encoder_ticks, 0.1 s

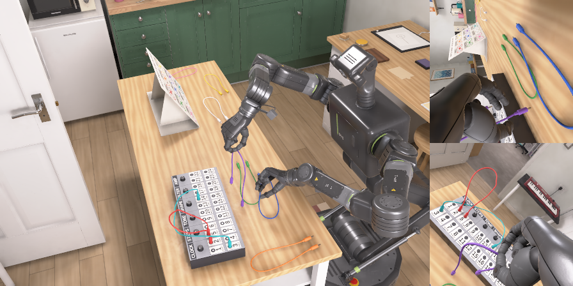R joints 128 11 -87 76 85 -83 55, 573 31 288, -1 0 -100, 98 19 -1, 0, tips 18 40 107, 19 52 108, 7 45 63, -10 43 56, -22 41 51. L joints 116 51 -111 129 47 -31 -5, 494 70 94, 74 -6 -67, 8 100 0, 24, tips 15 -27 124, 24 -66 125, 6 -66 125, -10 -40 66, -22 -39 60. Torso joints 176. Base. Camera 915 1067 1213, -20 -75 -63, -95 30 -6
3505,2178,1053,2910,3014,1104,2673,0,18,40,107,19,52,108,7,45,63,-10,43,56,-22,41,51,3370,2625,783,3513,2577,1700,1989,24,15,-27,124,24,-66,125,6,-66,125,-10,-40,66,-22,-39,60,176,0,0,2048

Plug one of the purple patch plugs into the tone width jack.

3505,2178,1053,2910,3014,1104,2673,1,20,61,92,24,33,93,7,45,63,-11,43,56,-21,41,51,3370,2625,783,3513,2577,1700,1989,24,15,-27,124,24,-67,125,6,-67,125,-10,-40,65,-21,-39,60,176,0,0,2048
